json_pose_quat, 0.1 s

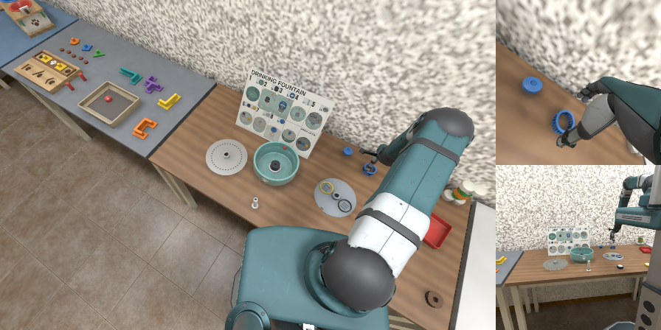R 595 -296 98, -1 1 -100, 86 -51 -1, 86, tips 15 -4 125, 21 97 125, 4 97 125. Base. Camera 3 182 1022, 46 7 -88, 15 -99 0
{"arm": {"position": [0.595, -0.296, 0.098], "rotation": [0.004, -0.868, -0.496, 0.001], "gripper": 0.086, "thumb": [0.015, -0.004, 0.125], "index": [0.021, 0.097, 0.125], "middle": [0.004, 0.097, 0.125]}, "base": [0.000, 0.000, 0.000]}

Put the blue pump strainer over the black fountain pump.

{"arm": {"position": [0.596, -0.316, 0.076], "rotation": [0.002, -0.874, -0.487, 0.004], "thumb": [0.015, -0.004, 0.124], "index": [0.021, 0.098, 0.126], "middle": [0.004, 0.098, 0.125]}}
